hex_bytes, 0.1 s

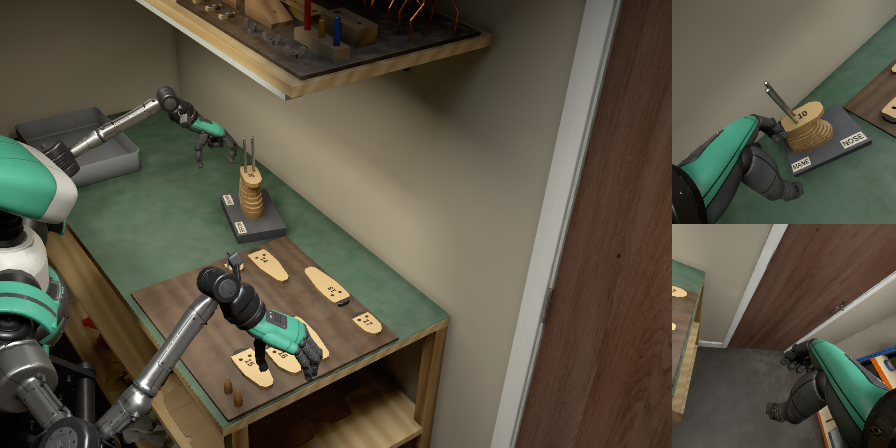R -57 970 995, 1 100 1, 100 -1 5, 61, tips 15 9 124, 21 85 126, 4 85 125, -12 86 122, -28 88 109. L -299 1063 1881, 6 100 -6, -92 3 -40, 71, tips 15 -4 125, 24 -89 125, 7 -90 126, -10 -40 66, -21 -39 59. Base. Camera 1248, 2 56 83, 100 -3 0

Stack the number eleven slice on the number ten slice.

8008008008008008005A78008008008008008008008008008008008008008008008CE8828477F97F87D7413800800800800800800800800800800800800800800800800800800
